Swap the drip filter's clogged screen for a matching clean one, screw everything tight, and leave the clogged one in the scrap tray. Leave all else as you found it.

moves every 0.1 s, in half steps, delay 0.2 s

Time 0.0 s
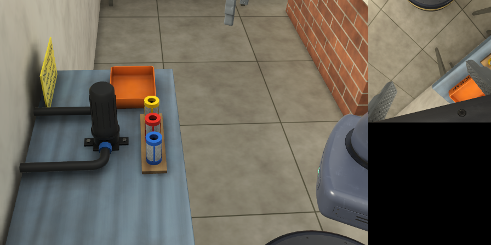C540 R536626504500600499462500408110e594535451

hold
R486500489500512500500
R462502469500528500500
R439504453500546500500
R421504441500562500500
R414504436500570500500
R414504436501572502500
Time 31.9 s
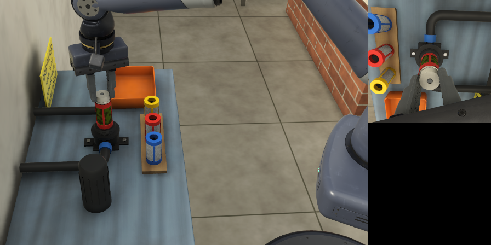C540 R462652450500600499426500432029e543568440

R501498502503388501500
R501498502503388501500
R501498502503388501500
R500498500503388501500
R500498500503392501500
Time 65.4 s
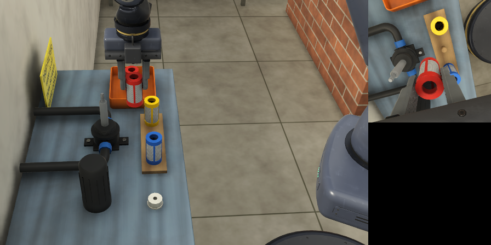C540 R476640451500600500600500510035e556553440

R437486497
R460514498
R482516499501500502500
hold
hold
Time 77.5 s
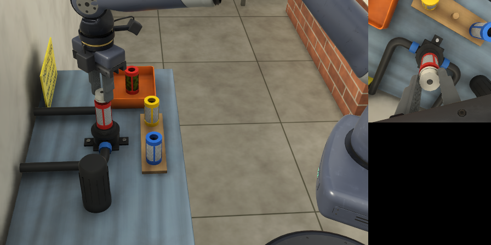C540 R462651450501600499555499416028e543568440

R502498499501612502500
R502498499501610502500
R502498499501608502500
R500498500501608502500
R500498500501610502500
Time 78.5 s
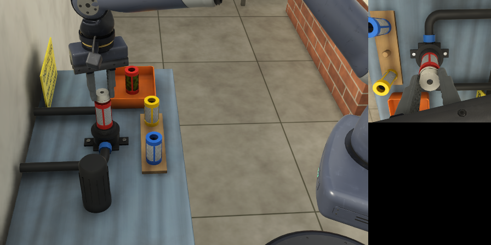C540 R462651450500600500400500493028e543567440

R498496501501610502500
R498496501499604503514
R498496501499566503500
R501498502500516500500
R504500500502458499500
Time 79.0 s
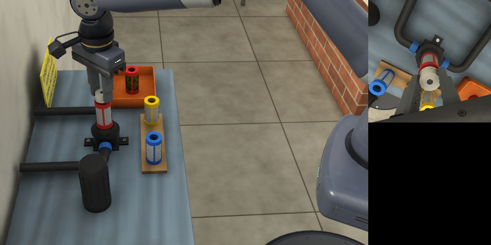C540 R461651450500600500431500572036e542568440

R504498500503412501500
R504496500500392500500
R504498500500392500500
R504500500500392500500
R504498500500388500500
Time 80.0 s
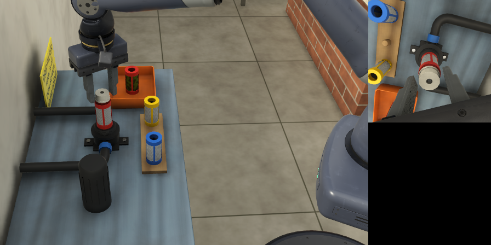C540 R462651450500600500433500426042e543567440

R503498503500392500500
R501498502500390500500
R501498502502388499500
R503498501502390499500
R502498499500392500500
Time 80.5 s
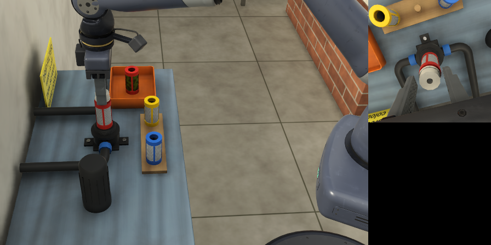C540 R462651450500600500531500405042e543568440

R503498501500390500500
R501498502500390500500
R501498502500392500500
R503498501500390500500
R504498498501390502500
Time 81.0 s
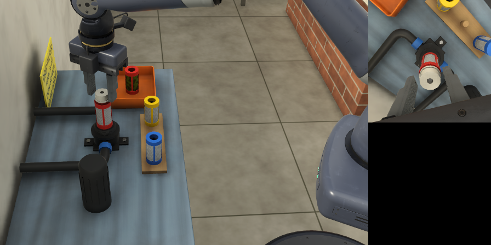C540 R462651450500600500599500489042e542568440

R502498499501388502500
R503498501502392499500
R503498501502396499460
R502498499500434500460
R503498501500484500460
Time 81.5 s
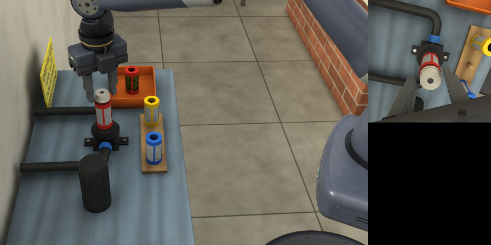C540 R462651450500600500562500578040e543568440

R503498501500542500500
R502500499498588501500
R502500499499606503500
R502500499498610501500
R500498500498612501500
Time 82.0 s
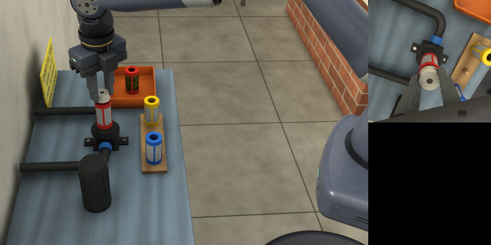C540 R462651450500600500589500545028e543567440

R500498500498610501500
R500498500499612503500
R500498500499610503500
R500498500499610503500
R500498500499612503500
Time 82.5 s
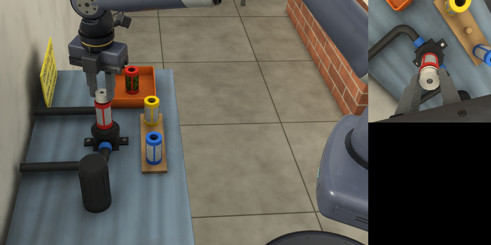C540 R462651450501600500589499454028e542568440

R500498500499612503500
R500498500499610503500
R498498501501608502500
R498498501501612502500
R498498501499610503500
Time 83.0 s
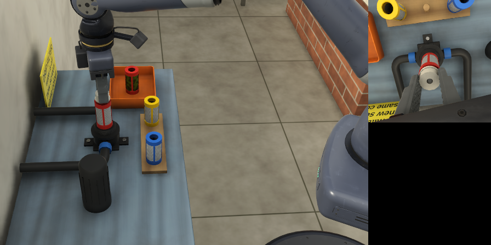C540 R462651450501600500505500400028e542568440

R498498501501610502500
R498498501501612502500
R498498501501612502500
R498498501501612502500
R499498503501612502500
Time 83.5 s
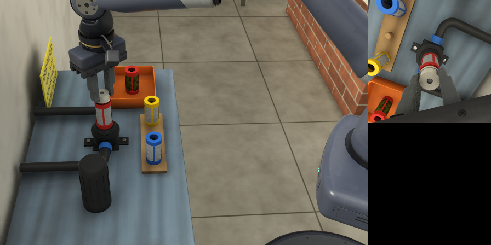C540 R462651450501600500417501444028e542568440

R501498502501612502500
R501498502501612502500
R501498502501610502500
R501498502501604502500
R501498502501564502500
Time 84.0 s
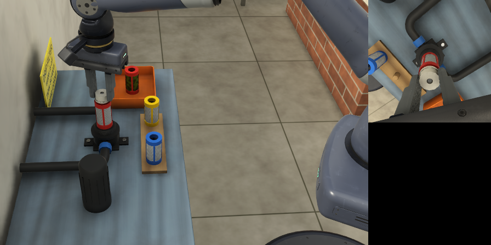C540 R462651450500600499415501553028e542568440

R501498502501522502500
hold
hold
R501498502501500502514
R501498502501494502500
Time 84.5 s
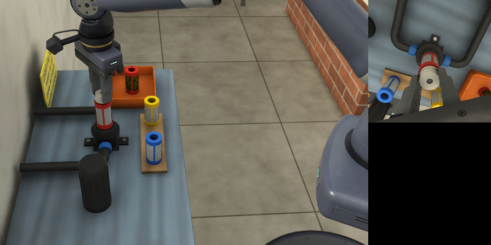C540 R462652450500600500434501575028e542568440

R501498502501454502500
R503498501500412500500
R504498500502396499500
R503498501503392501500
R502498499500390500500
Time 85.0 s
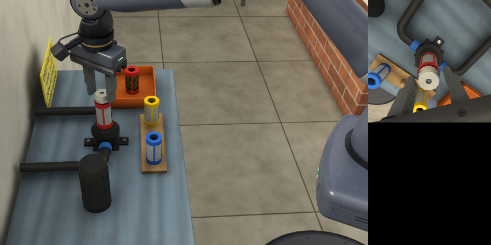C540 R462652450500600500402500521042e542568440

R503498501500388500500
R503498501500388500500
R503498501500388500500
R503498501500392500500
R503498501502390499500
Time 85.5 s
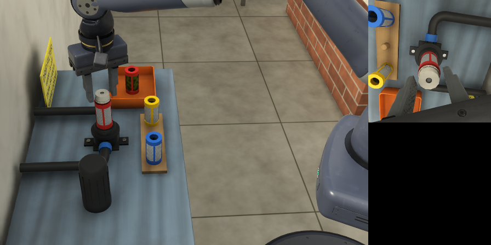C540 R462652450500600500433500425042e543568440

R503498501502390499500
R502498499500390500500
R503498501500392500500
R503498501500390500500
R503498501502390499500
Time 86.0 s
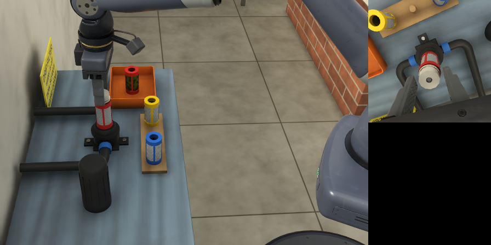C540 R462651450500600500530500405042e543568440

R503498501502388499500
R502498499500388500500
R503498501500390500500
R503498501500392500500
R503498501500388500500
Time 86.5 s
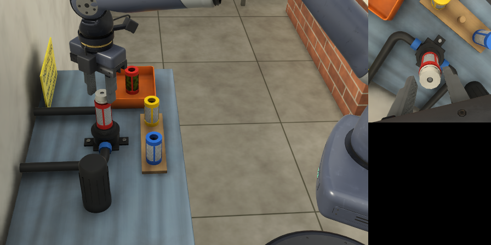C540 R462651450500600500598500478042e542568440

R503500501500390500500
R503498501501390502500
R503498501501392502500
R503498501502396499460
R503498501502436499460
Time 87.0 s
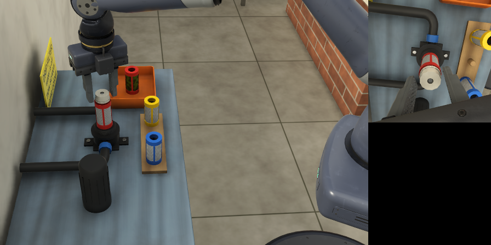C540 R462651450500600500568500573041e543567440

R502498499500486500463
R502498499498542501500
R502498499498588501500
R502498499499606503500
R502498499499610503500
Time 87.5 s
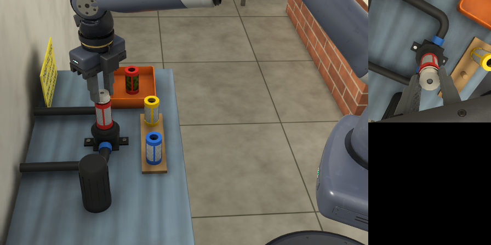C540 R462652450500600500584500554029e542568440

R502498499499612503500
R500498500499612503500
R500498500499610503500
R500498500499610503500
R500498500499610503500
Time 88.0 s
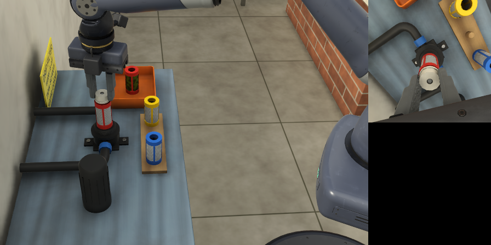C540 R462652450501600500593499463029e542568440

R499498498499608503500
R500498500499610503500
R500498500500608504500
R498498501502608504500
R498498501501612502500
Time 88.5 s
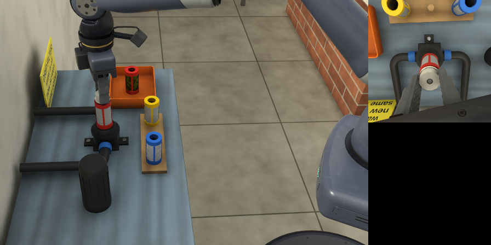C540 R462652450501600500505500400029e542568440

R498498501501610502500
R498498501501610502500
R498498501501610502500
R498498501501610502500
R499496503501610502500
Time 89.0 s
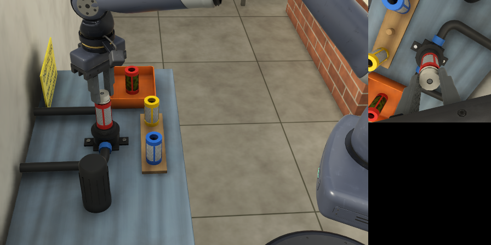C540 R462652450501600500423500437029e542568440

R499496503501608502500
R499496503501610502500
R501496502501610502500
R501496502501608502500
R501496502501604502500
